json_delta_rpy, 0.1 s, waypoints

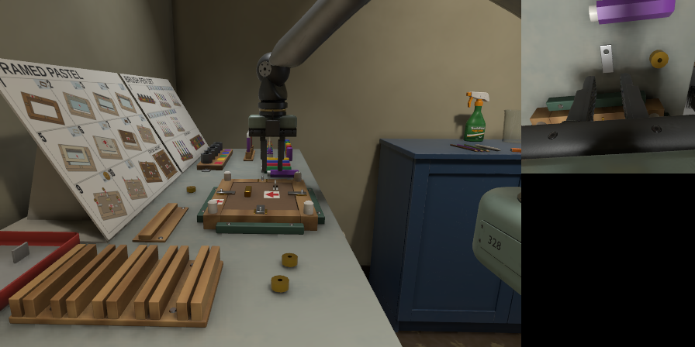R 382 -474 46, 0 1 -100, -100 1 0, 27. Base. Camera 392 326 219, 2 -97 -23, -100 -2 0

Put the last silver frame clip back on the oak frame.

{"arm": {"position": {"x": 0.0, "y": 0.0, "z": -2.0}, "rotation": {"roll": -0.2, "pitch": -0.2, "yaw": -0.1}}, "base": {"forward": 0.0, "left": 0.6, "turn_left": 0.0}}
